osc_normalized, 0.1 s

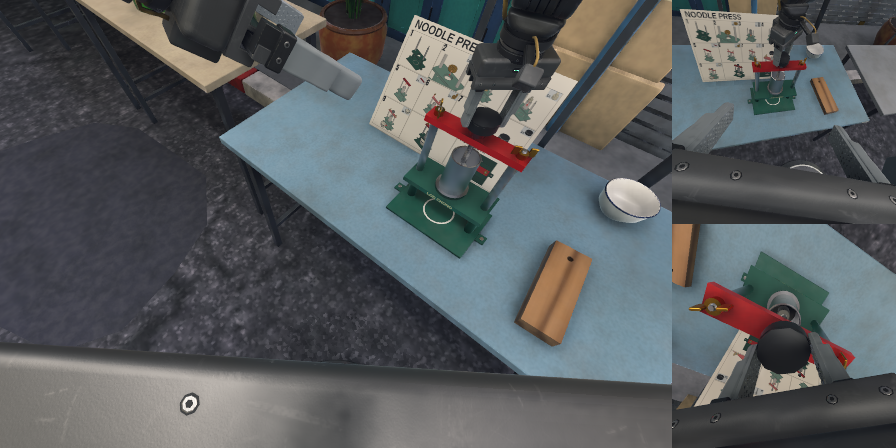R 576 -232 299, 1 0 -100, -5 100 0, 54. L 398 42 513, 38 -67 -64, -86 -50 1, 110. Base. Camera 115 5 670, 52 3 -85, 6 -100 0

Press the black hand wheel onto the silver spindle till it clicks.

[0.000, 0.000, 0.031, 0.000, 0.000, 0.000, 0.19, 0.000, 0.000, 0.000, 0.000, 0.000, 0.000, -1.00, 0.000, 0.000, 0.000]
